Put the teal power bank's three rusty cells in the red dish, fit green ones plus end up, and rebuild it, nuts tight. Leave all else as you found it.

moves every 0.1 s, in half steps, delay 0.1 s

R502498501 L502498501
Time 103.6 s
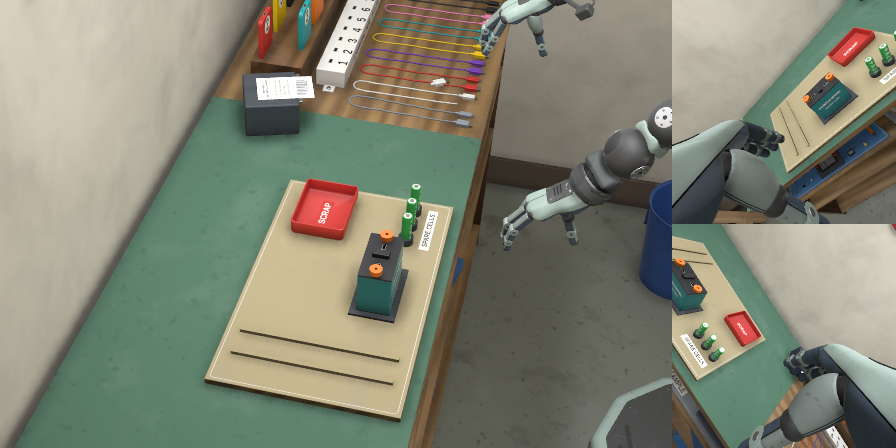C542 R581766661501600500400501505081t513490603i518589604m503590605r489590602e659717700 L581783559501600499600499494081t513510603i518411604m503411605r489410602e661724519

B502502499
B508507497
B515515494
R498502496 B523522492
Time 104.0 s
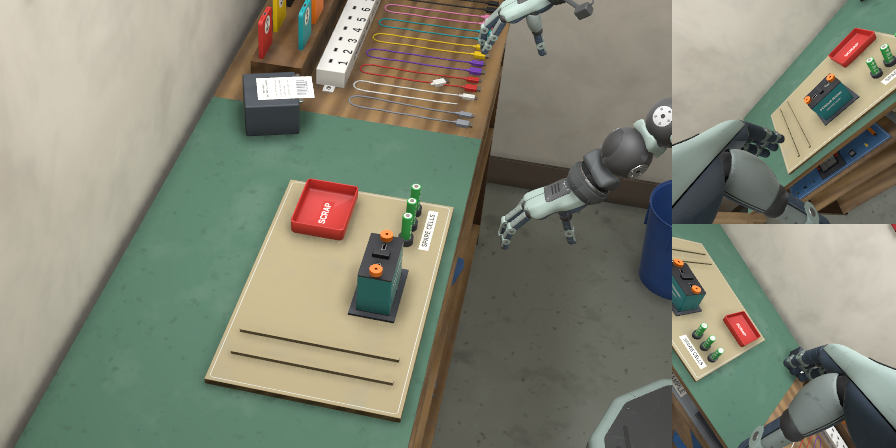C542 R579766660501600500400501506081t513490603i518589604m503590605r489590602e656717697 L578782558500600499600499493081t513510603i518411604m503411605r489410602e656724517

B530529489
B536534487
B541539485
B545542484
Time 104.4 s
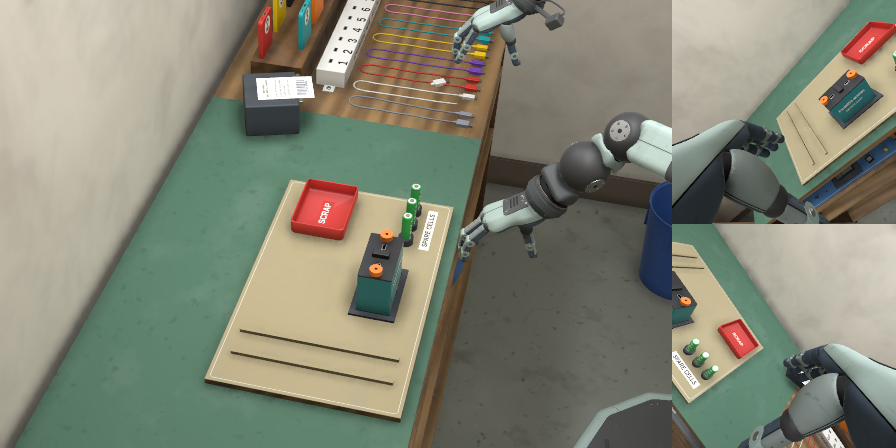C542 R564767651501600500400501510081t513490603i518589604m503590605r489590602e643718686 L559783549501600499599499490081t513510603i518411604m503411605r489410602e637724506

L504498500 B548545482
B549546482
B549546482
B548545482
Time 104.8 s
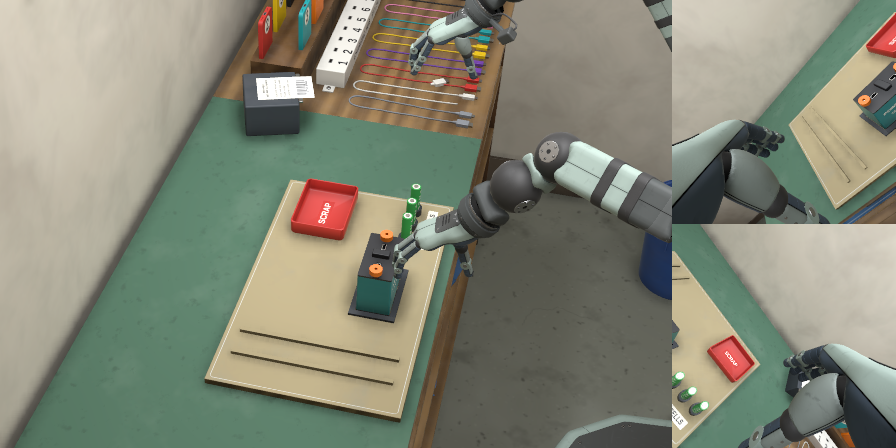C542 R543767641501600500401501515081t513490603i518589604m503590605r489590602e625717671 L533783539501600499599499484081t513510603i518411604m503411605r489410602e609724492

B546543483
R505498503 B542540484
B537535486
B531530488
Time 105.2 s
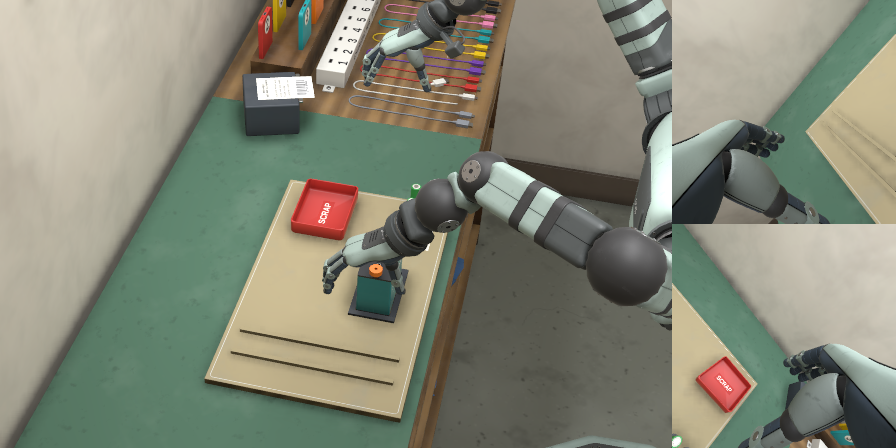C542 R523767632501600500402501520081t513490603i518589604m503590605r489590602e609717660 L508783531501600499598499479081t513510603i518411604m503411605r489410602e583724480

B525524491
B518517494
B510510496
hold
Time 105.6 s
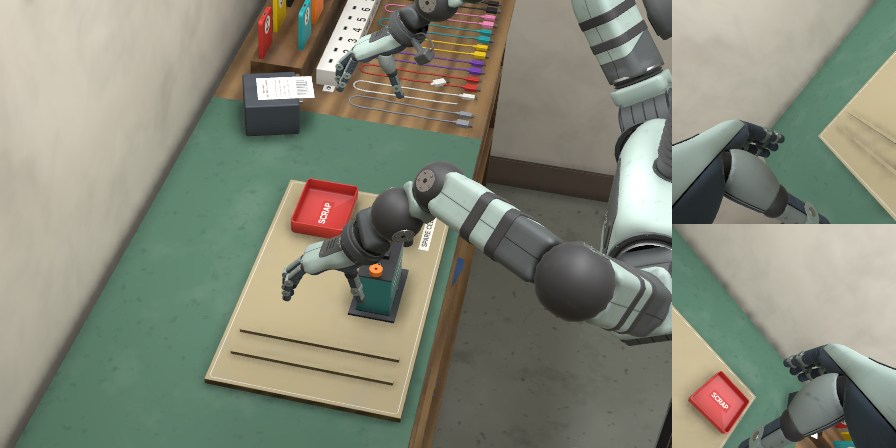C542 R516767629501600500402501522081t513490603i518589604m503590605r489590602e601717655 L500783528501600499597499478081t513510603i518411604m503411605r489410602e572723476

hold
hold
hold
hold
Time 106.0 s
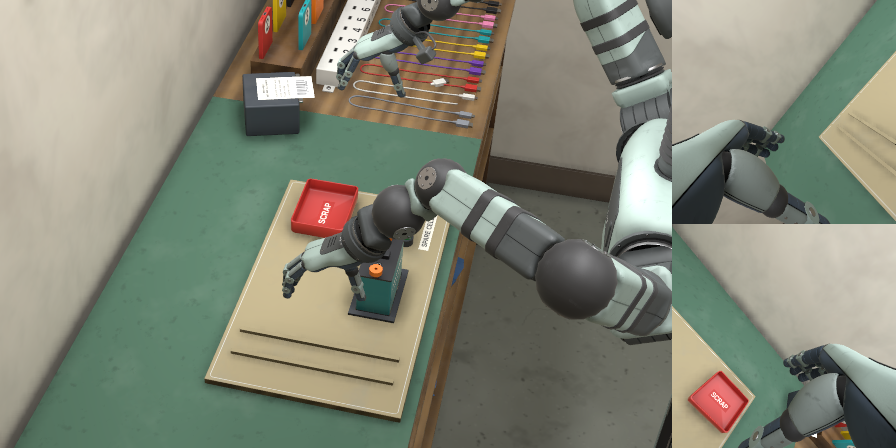C542 R518766630501600500402501522081t513490603i518589604m503590605r489590602e601717654 L501783529500600499597499477081t513510603i518411604m503411605r489410602e572724476

hold
hold
hold
hold
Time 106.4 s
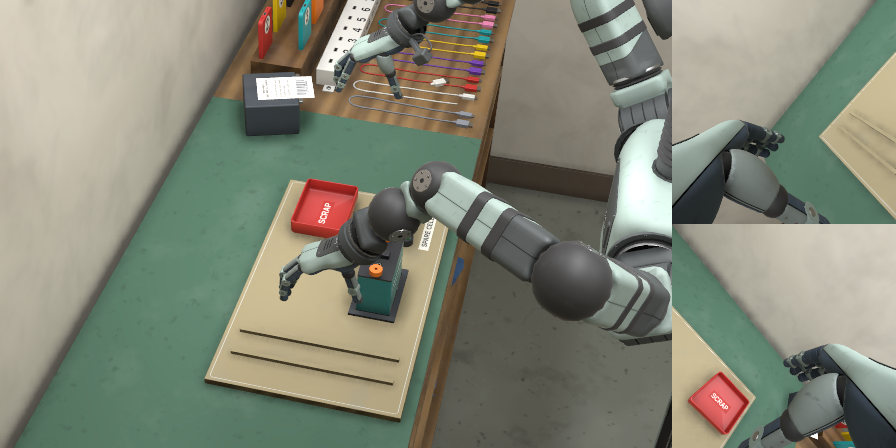C542 R517766629501600500402501522081t513490603i518589604m503590605r489590602e601717654 L500783529501600499597499477081t513510603i518411604m503411605r489410602e572724476

hold
hold
Rr500496501
Ri501500500m501500500r500476499
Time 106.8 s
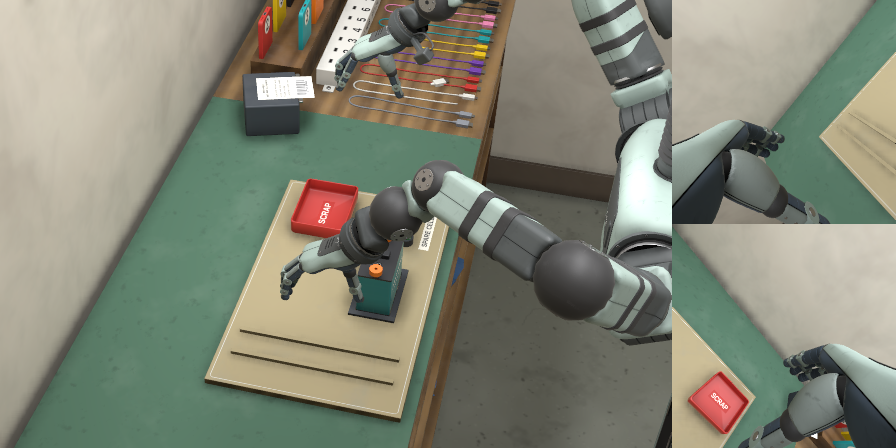C542 R517766629501600500402501522081t513490603i518589604m503590605r489589602e601717654 L500783529501600499597499477081t513510603i518411604m503411605r489410602e572724476

Ri502500500r501449481
Rm502500500r502451459
Rr504472459
Rr502493472
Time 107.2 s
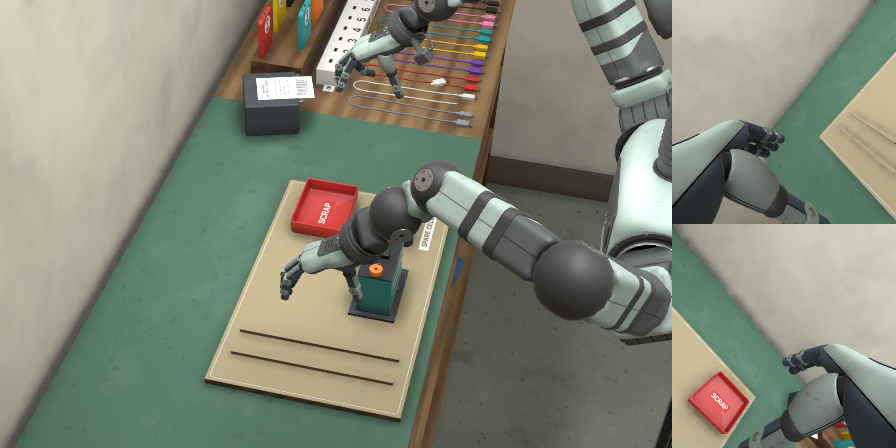C542 R517766629501600500402501522081t513490603i520589604m505590605r492534567e601717654 L500783529501600499597499477081t513510603i518411604m503411605r489410602e572724476

hold
Rr500500495
hold
Lr500504501
Li501500500m501500500r500524499
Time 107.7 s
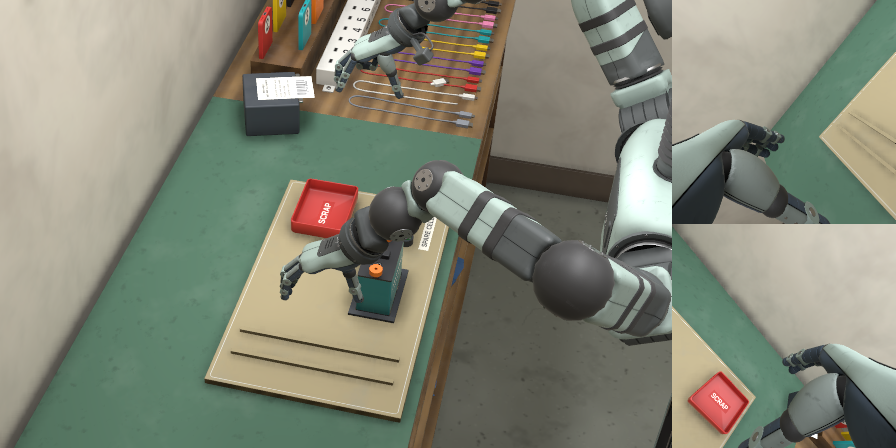C542 R517766629501600500402501522081t513489603i520589604m505590605r492534556e601717654 L500783529501600499597499477081t513510603i518411604m503411605r489410602e572724476

Li502500500r501551481
Lm502500500r502550460
Lr504529456
hold
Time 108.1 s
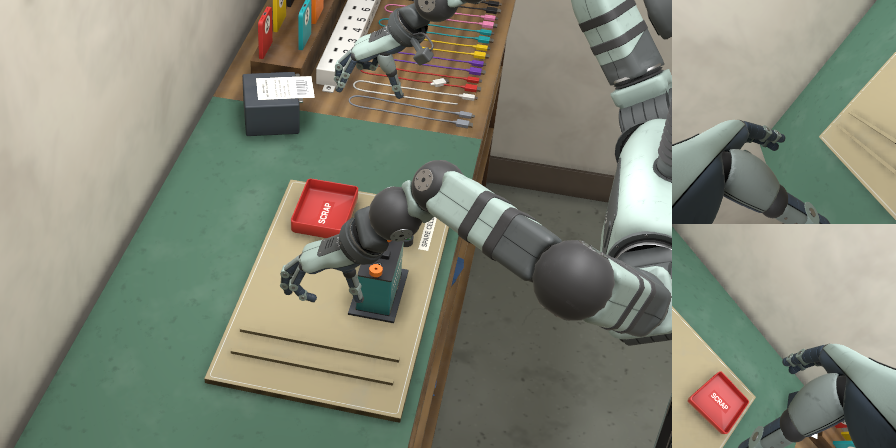C542 R517766629501600500402501522081t513489603i520589604m505590605r492534555e601717654 L500783529501600499597499477081t513510603i520411604m505411605r492466567e572724476

Lr500499490
Lr500500497
R504502498500502500500t500503501i500495501m500497500 L503502502500504500500t500497501i500505501m500503500
R505512492500508500500t500506501i500491501m500494500 L508510505500512500500t500494501i500509501m500506500r500500499
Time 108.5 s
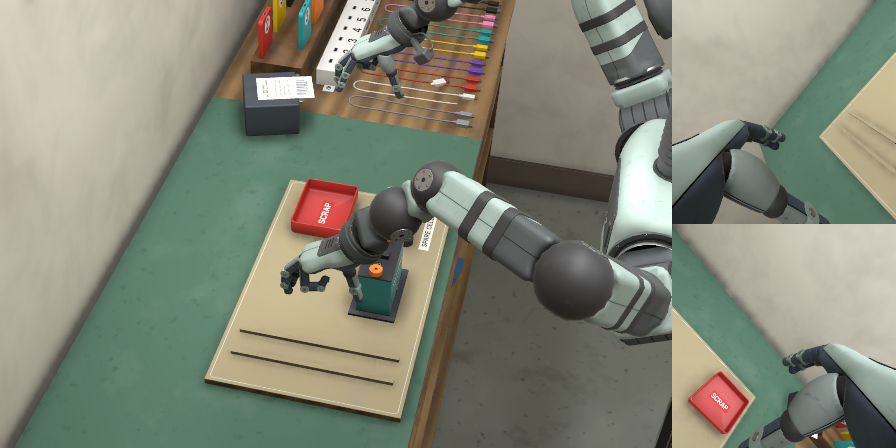C542 R517766629501600500402501522081t513489603i520589604m505590605r492534555e601717654 L500783529501600499597499477081t513511603i520411604m505411605r492466556e572724476

R507526481500516500500t500509501i500489501m500491500 L517526511500526500500t500491501i500511501m500509500
R511544467500528500500t500510500i500489500m500490500e481490462 L526546519500546500500t500490500i500511500m500510500
R513562454502540501500t500510500i500490500m500489500e474486441 L536562525500562500500t500490500i500510500m500511500
R515574443502548501500t500511500i500489500m500489500e466484415 L541572528500572500500t500489500i500511500m500511500
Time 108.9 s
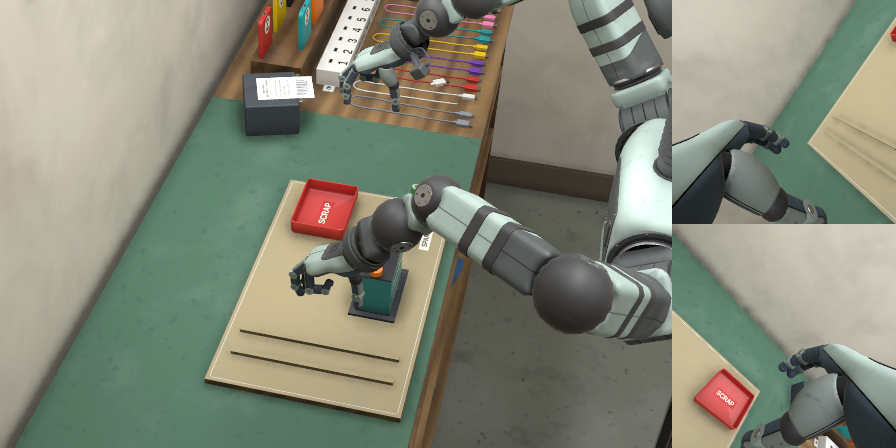C542 R519774624501600500407501537064t513500604i520575606m505579605r492534555e597716647 L504791532501600499588499453064t513500604i520425606m505421605r492466556e571730470

R516580441500552500500t500511500i500489500m500489500e459490401 L542576531500576500500t500489500i500511500m500511500
R517582442499552502500t500511500i500496500m500489500e458500391 L539572532500572500500t500489500i500504500m500511500
R518582445499552502500t500504500i500496500m500495500e460512383 L534560529500560500500t500496500i500504500m500505500
R519580448499552502500t500503500m500496500e458528391 L525540520500542500500t500497500m500504500
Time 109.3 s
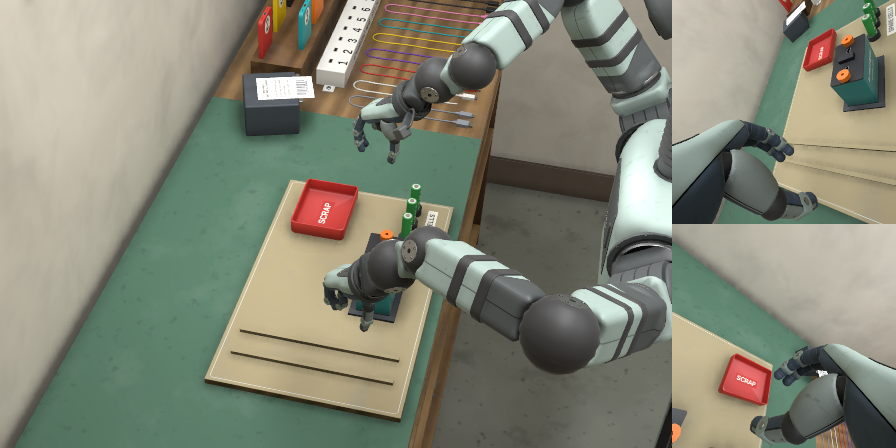C542 R522792611501600501428500569040t513513605i520565606m505565605r492534555e589715623 L512807539501600498552498414040t513487605i520435606m505435605r492466556e566738467

R517572451499548502500e456542408 L518522513502526501500
R513556461499542502500t501515497i500492498m500492498r500500499e463542427 Lt501485497i500507498m500508498r500500498
R510542473500532500500t500501500i501500500m500499500r499500500e472536447 L503500502500502500500t500499500i501500500m500501500r499500500
R508536484500518500500t500499500i500502500e479530470 L503498502t500501500i500499500
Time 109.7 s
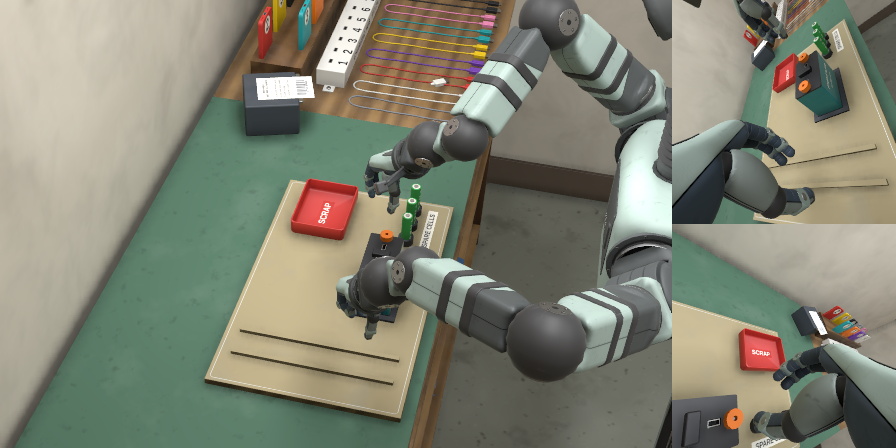C542 R524806602500600501454500589027t513520604i520559605m505560604r492534555e581723607 L515811541500600499537499407027t513480604i520440605m505440604r492466555e565740467

R505534492500508500500r500500501e484524485 Lr500500501
R505528496
R504522498
R503512499
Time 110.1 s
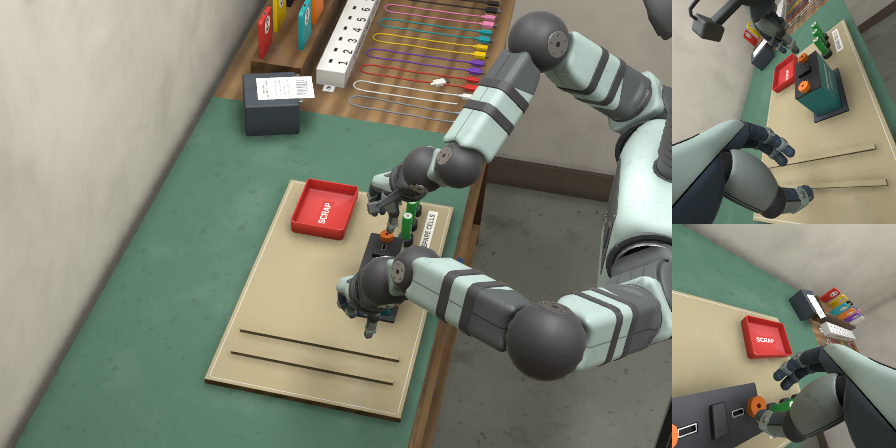C542 R525813600501600501460499592034t513516604i520563605m505562605r492534556e579727605 L515811541500600499537499407034t513484604i520438605m505438605r492466555e565739467

hold
hold
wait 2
R503498502
R505496503 L503496502
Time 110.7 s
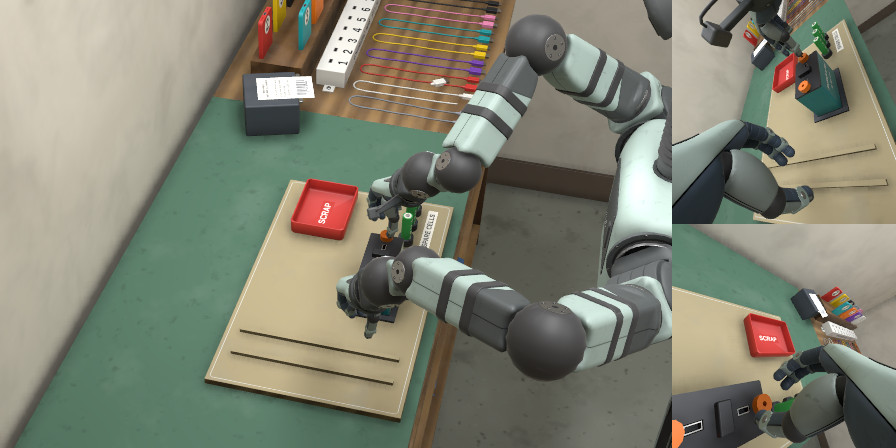C542 R525814600501600501460499592034t513516604i520563605m505562605r492534556e578727605 L515811541500600499537499407034t513484604i520438605m505438605r492466555e565740467

hold
hold
hold
R507500504t500501500i500499500m500499500
R510500506t500503500
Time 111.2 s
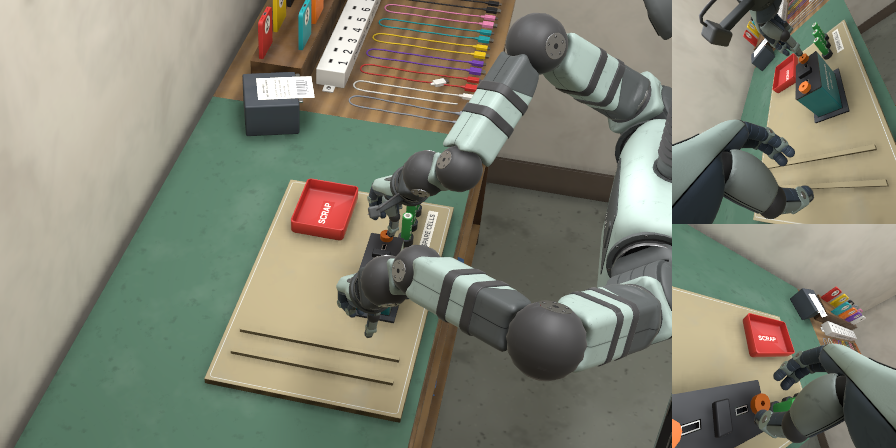C542 R526813600501600501460499592034t513516604i520563605m505562605r492534556e579727606 L515811541500600499537499407034t513484604i520438605m505438605r492466555e565739467

R513498506t501513498i500494499m500494498r500500498
R511498505t500501500i501500500m500499500r500500499
Rt500510498i500495499m500494499r500500499
Rt499495501i500501501m500502501r500500501
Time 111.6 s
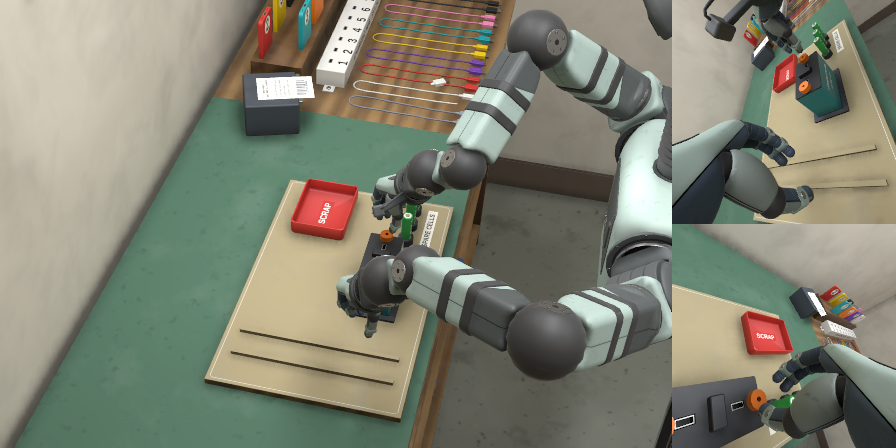C542 R527813601501600501460499592025t513522604i520560605m505559605r492534555e579726607 L515811541500600499537499407034t513484604i520438605m505438605r492466555e565739467

R503500502
L503498502
R503500502
R502506501
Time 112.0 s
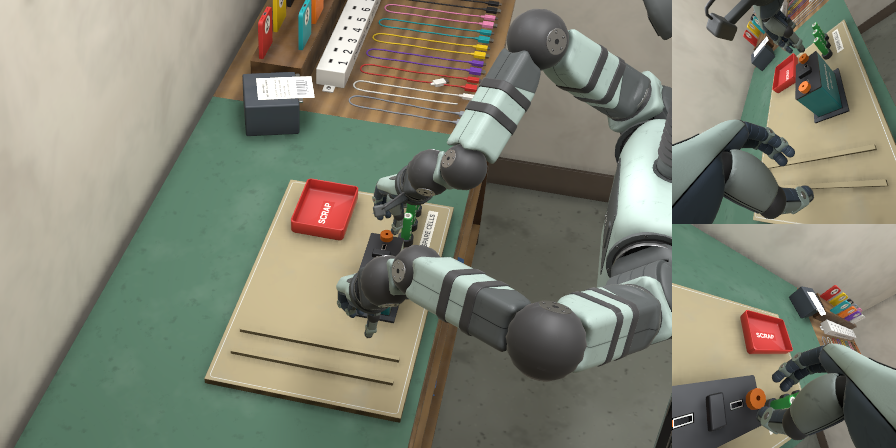C542 R527814601501600501460499592029t512519604i520561606m505560605r492534556e579726607 L515811541500600499537499407034t513484604i520438605m505438605r492466555e565739467

R502512501
R502520501
R503524502
R503522502
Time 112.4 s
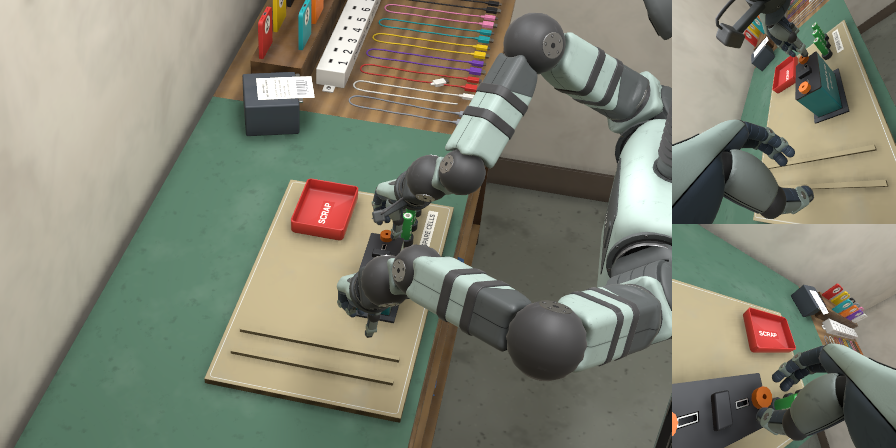C542 R527818601501600501460499592029t512519604i520561606m505560605r492534556e577728606 L515811541500600499537499407034t513484604i520438605m505438605r492466555e565739467

R503516502
R503508502
hold
hold
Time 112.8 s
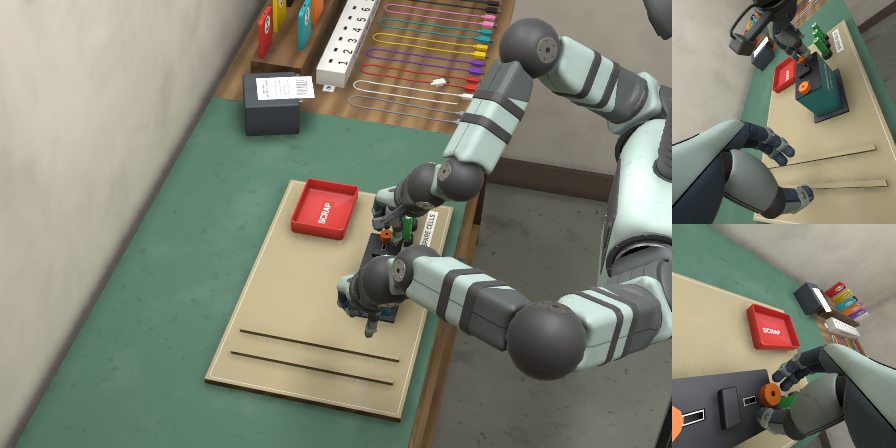C542 R528820601501600501460499592029t512519604i520561606m505560605r492534556e576729606 L515811541500600499537499407034t513484604i520438605m505438605r492466555e565739467

hold
Rt500504500i500495500m500497500
Rt500505500i500493500m500495500
Rt500505500i500493500m500495500
Rt500504500i500495499m500495500
Rt500504500i500498499m500495500
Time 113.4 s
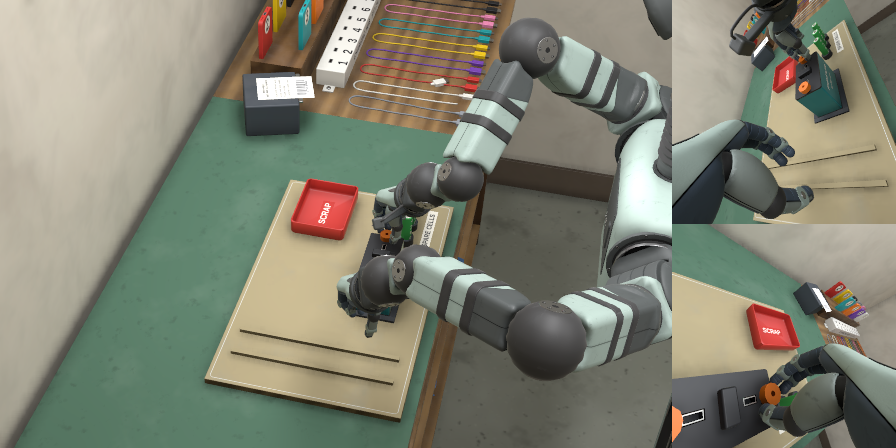C542 R527820601501600501460499592019t512524604i520555606m505555605r492534556e576729606 L515811541500600499537499407034t513484604i520438605m505438605r492466555e565739467

Rt500501500i500496499m500499500
Rt501507498i499493499m500498499r500500499
Rt501512496i499491497m500496497r500500497
R502500501t501513496i498490497
R502500501498498499500i498490497m500496498
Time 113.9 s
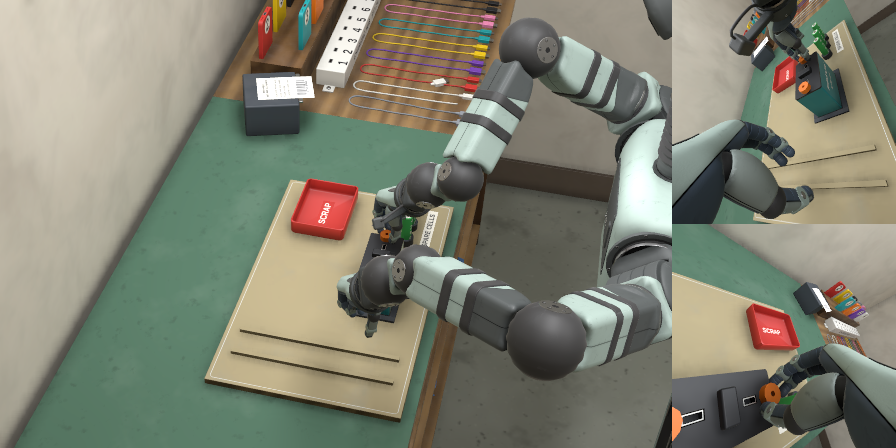C542 R528820601501600501460499592015t512526604i521554606m505552604r492534554e576729606 L515811541500600499537499407034t513484604i520438605m505438605r492466555e565739467

R502500501498492499500t502509498i498491498m500498500r500500498
R502500501500486500500i499491498r500500498
R502500501499476502500r500500498
R502500501500464500500t502511497i499490497m500497499r500500498
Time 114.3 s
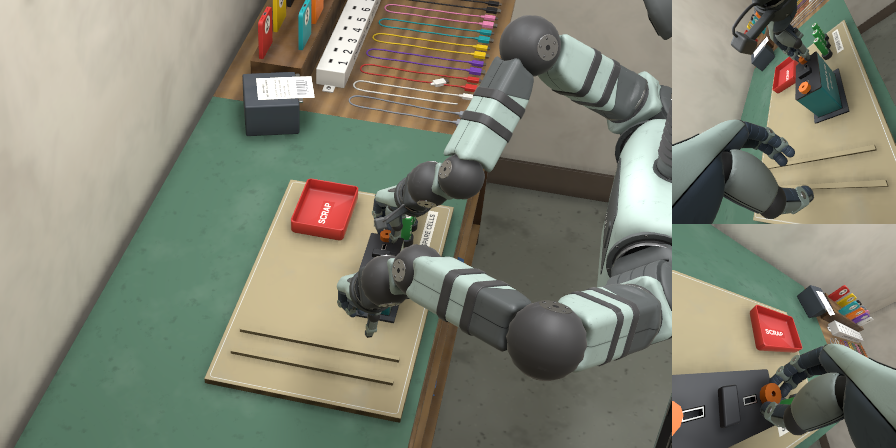C542 R527820601501600501453500588015t512525604i520554606m505552604r492534551e577728608 L515811541500600499537499407034t513484604i520438605m505438605r492466555e565739467

R502500501500444500500t502513496r500500498
R502500501500418500500t502514496i498489497m500496499r500500498
R502500501500400500500r500501498
R502500501498396499500t503509497i498491497m500498499
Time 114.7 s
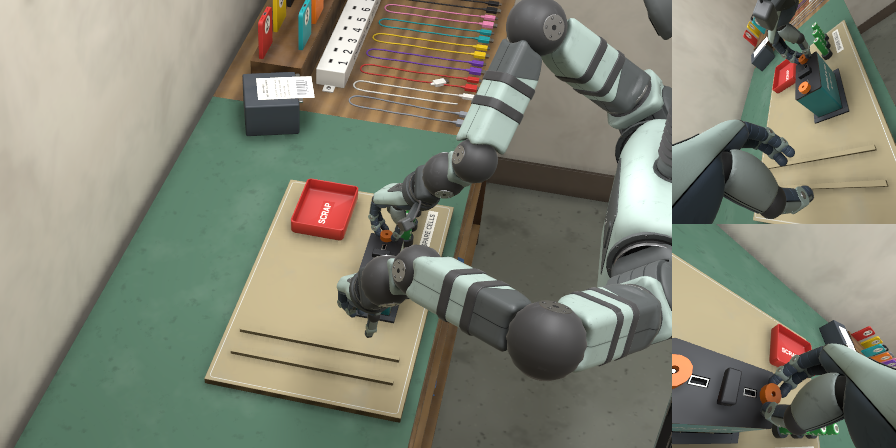C542 R527820601501600501417500555014t511526604i521553606m505551605r492534549e581722621 L515811541500600499537499407034t513484604i520438605m505438605r492466555e565739467

R502500501498398499500r500501499e521504624
R502502501500398500500r500501499
R503502499500398500500t503513496i498489497m499496499
R504500500500398500500t503514496
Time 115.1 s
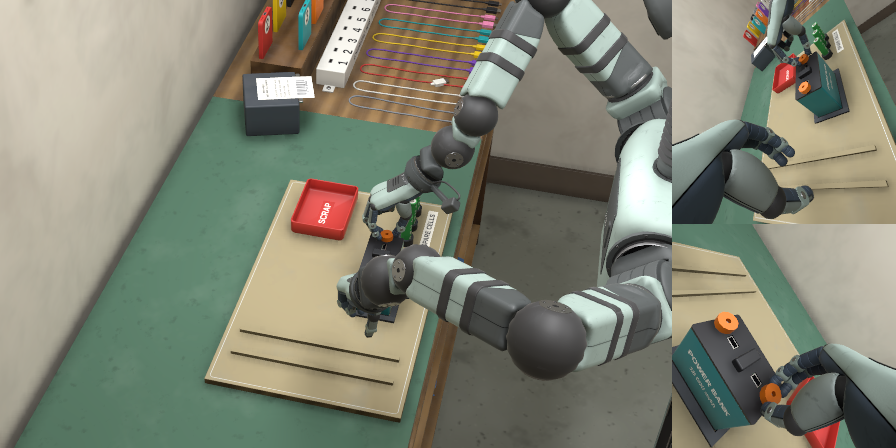C542 R527820601501600500402501483014t512525604i520553606m505551604r492536547e586724646 L515811541500600499537499407034t513484604i520438605m505438605r492466555e565740467

R504500500501396498500
R502502501501394498500i498488496
R502502501500392500500
R503502499500394500500
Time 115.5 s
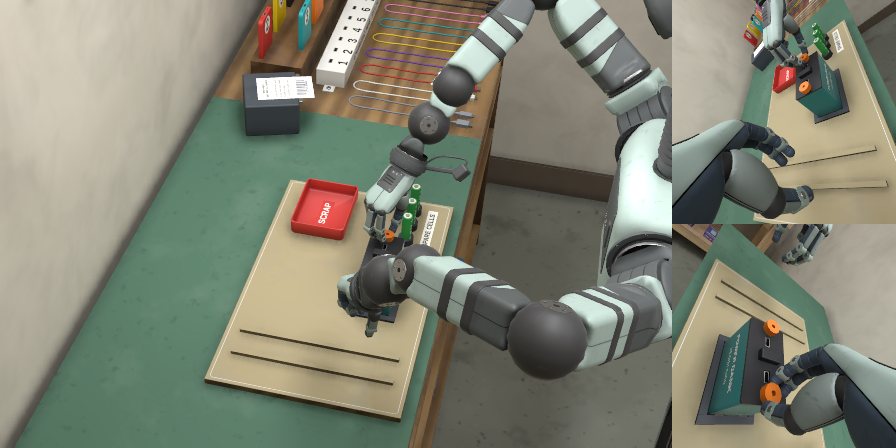C542 R527820601501600500441501419014t513526604i520554606m504551604r492536547e586731655 L515811541500600499537499407034t513484604i520438605m505438605r492466555e565739467

R503502499501394498500
R504502500501394498500
R504502500501394498500
R504502500502394501500
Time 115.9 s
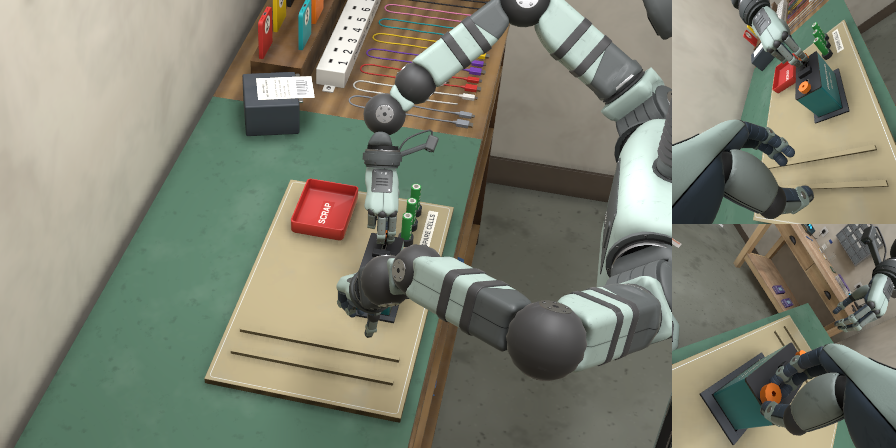C542 R526820601501600500516500401014t512526604i520554606m504551605r492536547e577736646 L515811541500600499537499407034t513484604i520438605m505438605r492466555e565739467

R504502500502396501500
R506502502503396499500
R506502502503394499500
R504502500503394499500
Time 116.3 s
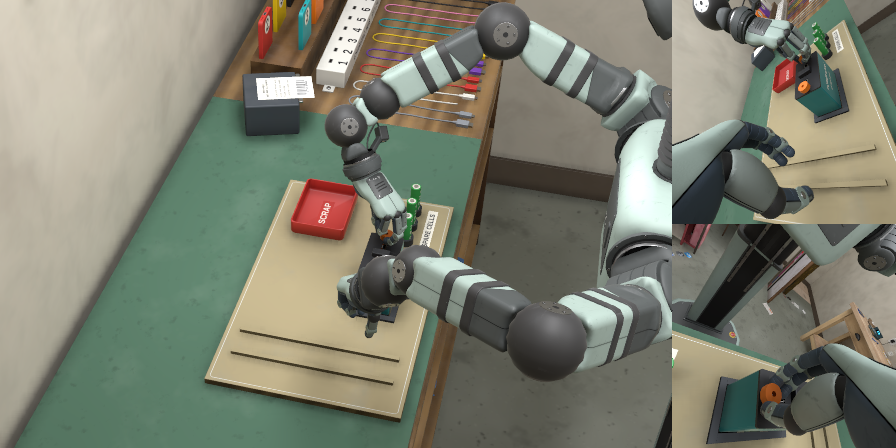C542 R527820601500600500586500449014t512526604i520553606m504551604r492536547e568743629 L515811541500600499537499407034t513484604i520438605m505438605r492466555e565739467

R506502499503396499500
R504502500503396499500e493518410
R504502500503404499500
R504500500502422501500e499516442
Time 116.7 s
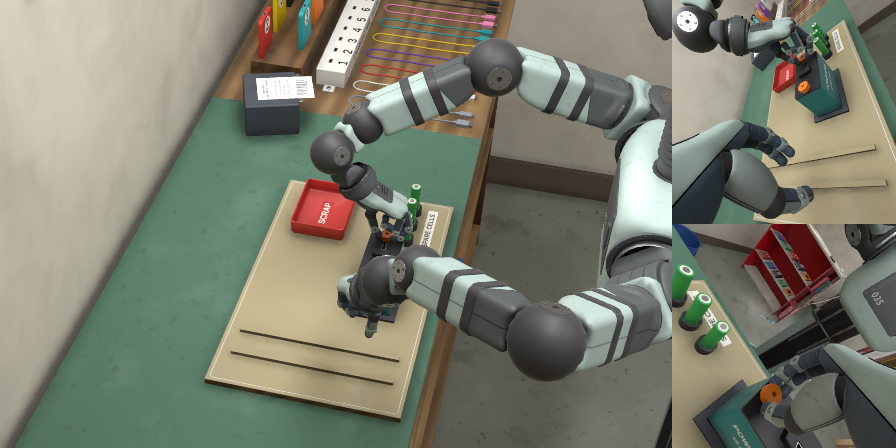C542 R527820600501600500599499514014t512525604i520553606m504550604r492536547e567746611 L515811541500600499537499407034t513484604i520438605m505438605r492466555e565739467

R503500502502448501500
R502502501500476500500
hold
hold
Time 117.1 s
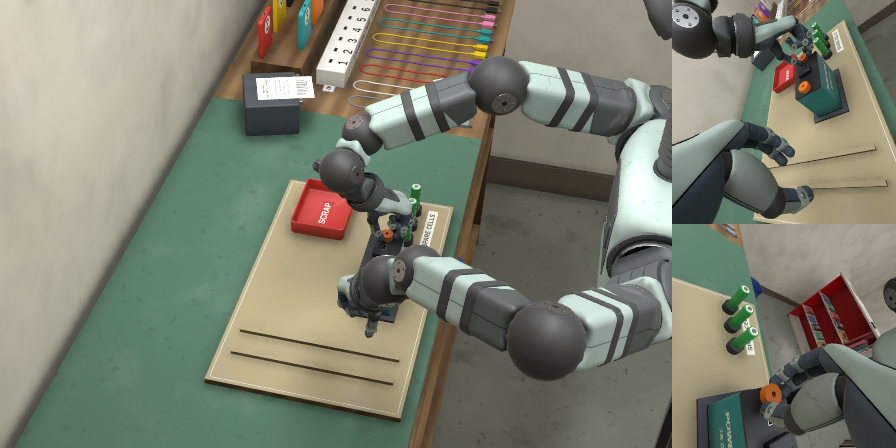C542 R527820600501600500590499544014t512525604i520553606m504550604r492536547e567747607 L515811541500600499537499407034t513484604i520438605m505438605r492466555e565739467

R503500502
hold
hold
hold
Rt501509498i499493498m500499500
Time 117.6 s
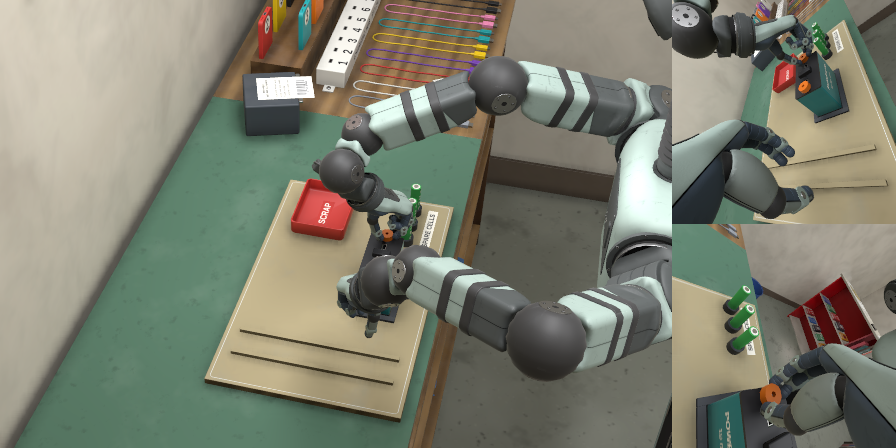C542 R527820601501600500590499544014t512525604i520553606m504550604r492536547e567747607 L515811541500600499537499407034t513484604i520438605m505438605r492466555e565739467

R503502499502504501500t500502500i500498500
R504502500502508501500t500499500i500501500m500501500e495512508
R504502500499514502500e494512517
R503502499499530502500t501500500i500501500m500502500
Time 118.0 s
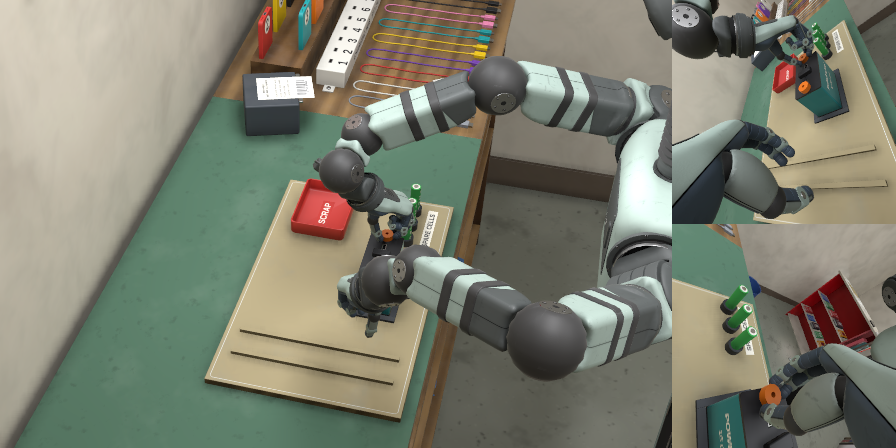C542 R527820601501600500592499539017t511523605i520554606m504551604r492536547e566748609 L515811541500600499537499407034t513484604i520438605m505438605r492466555e565739467

R503500499500550500500t501500500i500502500
R503498502500574500500t501497500i500504500m500504500
R503498502500592500500t501494499i500506499m500506500r500499503
R503498502500600500500i500504499m500506500r500499504
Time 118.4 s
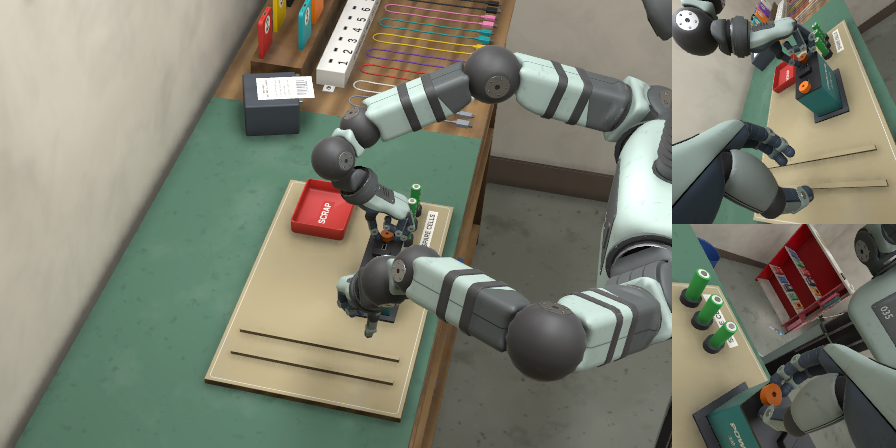C542 R527820600501600500599499489023t512520604i520558606m504555605r492536548e566747620 L515811541500600499537499407034t513484604i520438605m505438605r492466555e565739467

R502498501499602502500t500498500m501504501r500499504
R502496501499602502500r500499505
R502496501500602500500m501501500r500499504
R502498501500602500500t500501500
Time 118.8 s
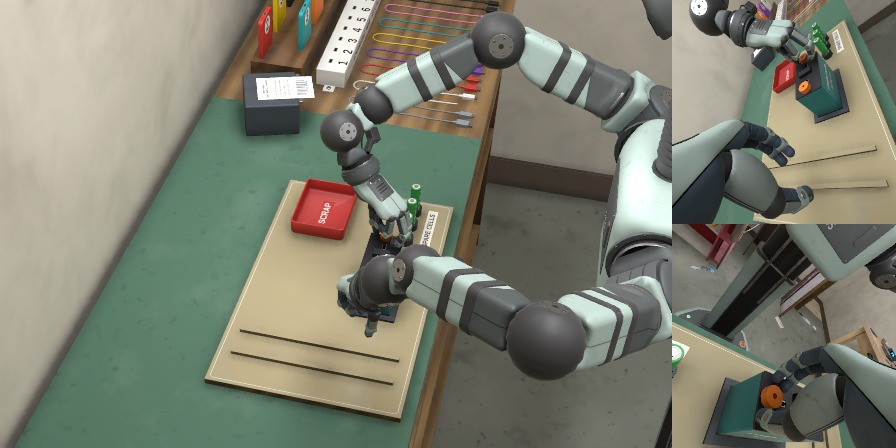C542 R527820600501600501556500417029t512518604i520560605m505559605r492534554e571740635 L515811541500600499537499407034t513484604i520438605m505438605r492466555e565740467

R502498504499602502500r500500502
R502498504499600502500
R501498503499598502500
R502498501500582500500
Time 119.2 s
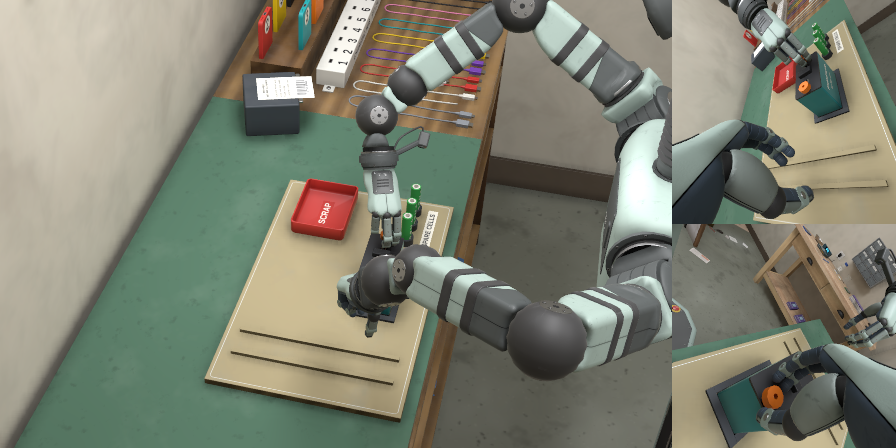C542 R527820601501600500494500400028t512519604i520560605m506559605r492534555e581731647 L515811541500600499537499407034t513484604i520438605m505438605r492466555e565740467

R502498501500562500500e524484522
R500498500499534502500
hold
R502500501
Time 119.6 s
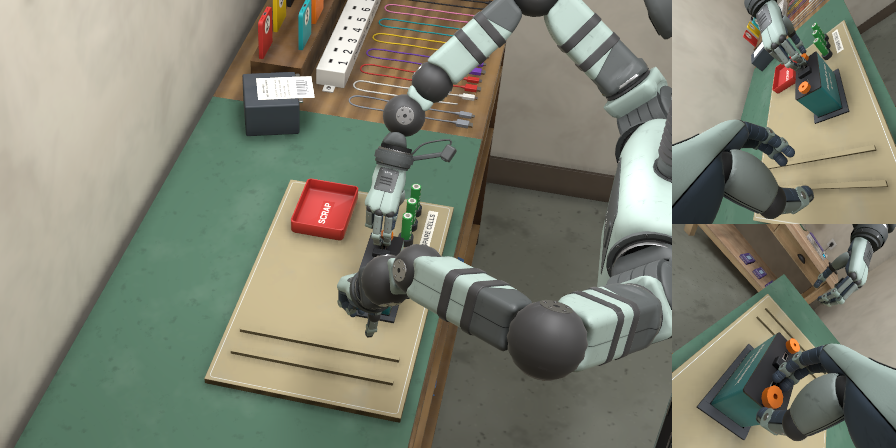C542 R527820601501600500465500406028t512519604i520560605m506559605r492534556e584729650 L515811541500600499537499407034t513484604i520438605m505438605r492466555e565739467

hold
hold
hold
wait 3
R503498499500524500500
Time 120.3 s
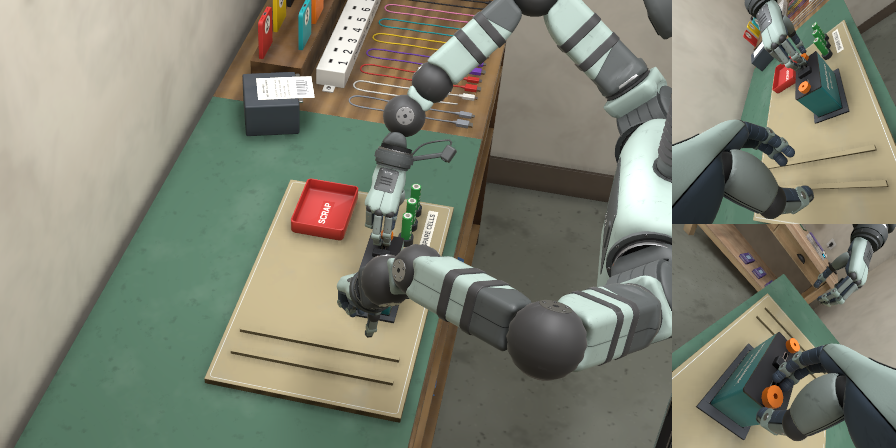C542 R527820601501600500466500406028t512519604i520560605m506559605r492534556e584729650 L515811541500600499537499407034t513484604i520438605m505438605r492466555e565739467

R504498500500550500500
R503498502502576501500
R503498502502594501500
R504498500500602500500
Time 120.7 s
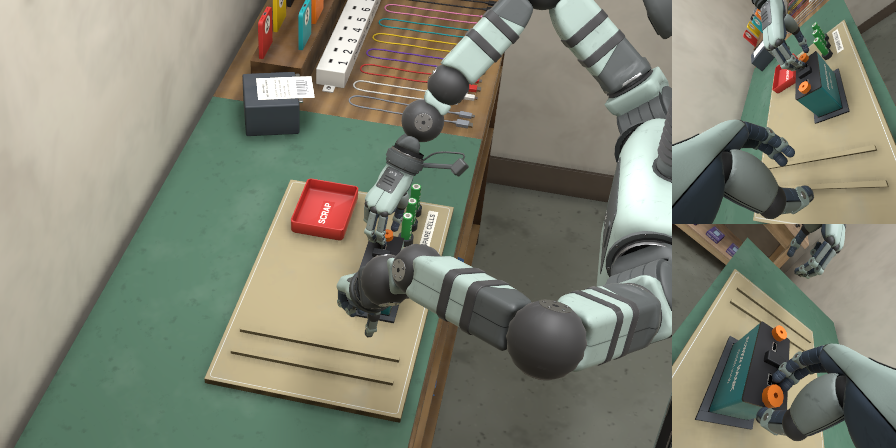C542 R527820601501600501418502443028t512519604i520560605m506559605r492534556e588723648 L515811541500600499537499407034t513484604i520438605m505438605r492466555e565739467

R503498499499604502500
R501498498499604502500
R501498498499602502500
R503498499500602500500
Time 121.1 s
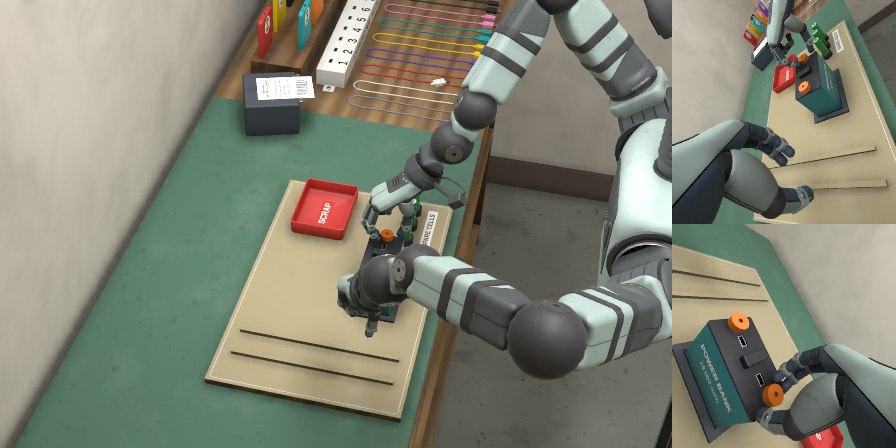C542 R527820601501600500400501506028t512519604i520560605m506559605r492534556e586717628 L515811541500600499537499407034t513484604i520438605m505438605r492466555e565739467

R503498502500604500500
R503498502499606502500e474530406
R502500501499606502500e462548436
R503500502499588502500e460552463
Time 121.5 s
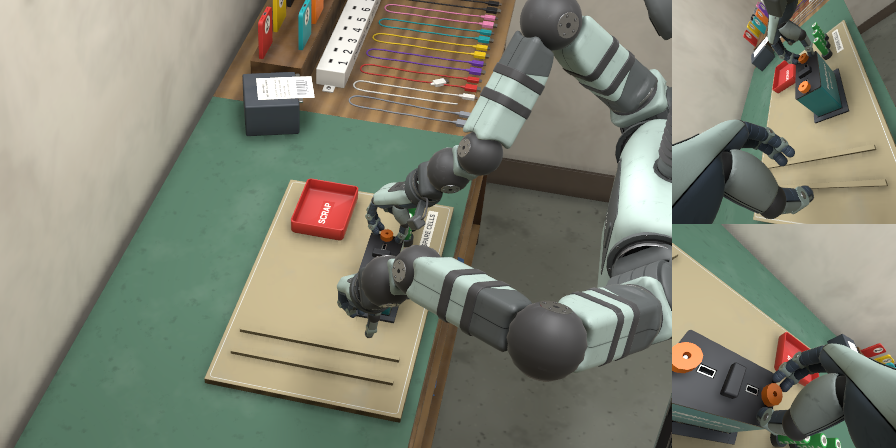C542 R527820601501600500433500574028t512519604i520560605m506559605r492534556e581723609 L515811541500600499537499407034t513484604i520438605m505438605r492466555e565739467

R505500503500566500500
R505500503500538500500 L503498502
Re490514494
hold
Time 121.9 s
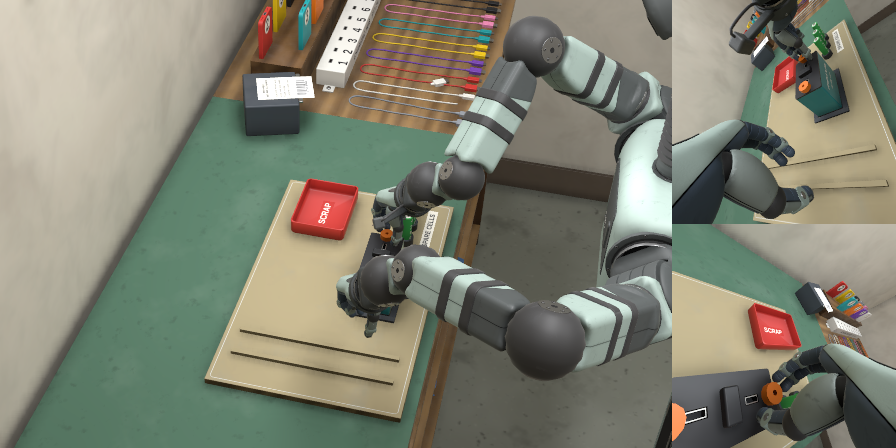C542 R528820601501600500460500592028t512519604i520560605m506559605r492534556e577728605 L515811541500600499537499407034t513484604i520438605m505438605r492466555e565739467

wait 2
R502498501
R502498501
R501498503
hold
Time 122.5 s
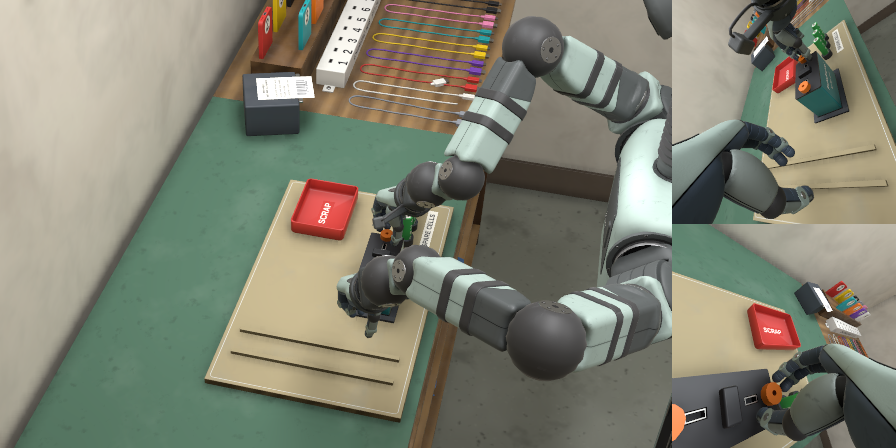C542 R527820601501600500459500591028t512519604i520560605m506559605r492534556e577728605 L515811541500600499537499407034t513484604i520438605m505438605r492466555e565739467

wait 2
Rt500502500i500498500m500498500
Rt500504500i500496500m500496500
Rt500504500i500496500
Rt500504500i500496500m500496500
